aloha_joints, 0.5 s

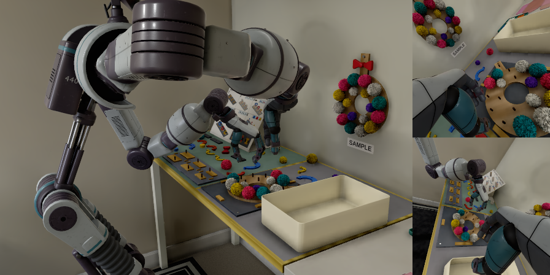R joints 65 104 -53 132 116 -45 -41, 440 -380 259, 0 0 -100, 50 86 0, 49, tips 21 23 153, 33 93 154, 9 93 154. L joints 42 14 -40 126 15 -94 19, 552 -57 95, -1 1 -100, -87 50 1, 38, tips 21 -29 153, 34 -88 154, 9 -88 154. Torso joints 480. Base. Camera -213 -1273 620, 42 86 -29, 89 -45 -5
[0.734, 0.251, -0.694, 2.192, 0.254, -1.648, 0.338, 0.32, 0.021, -0.029, 0.153, 0.034, -0.088, 0.154, 0.009, -0.088, 0.154, 1.134, 1.820, -0.918, 2.300, 2.027, -0.788, -0.721, 0.42, 0.021, 0.023, 0.153, 0.033, 0.093, 0.154, 0.009, 0.093, 0.154, 0.480, 0.000, 0.000, 0.000]

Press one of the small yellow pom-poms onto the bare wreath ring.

[0.855, 0.268, -0.588, 1.970, 0.389, -1.539, 0.220, 0.30, 0.021, -0.030, 0.153, 0.034, -0.087, 0.154, 0.009, -0.086, 0.154, 1.135, 1.821, -0.919, 2.300, 2.028, -0.788, -0.722, 0.41, 0.022, 0.024, 0.153, 0.033, 0.092, 0.154, 0.009, 0.092, 0.154, 0.480, 0.000, 0.000, 0.000]
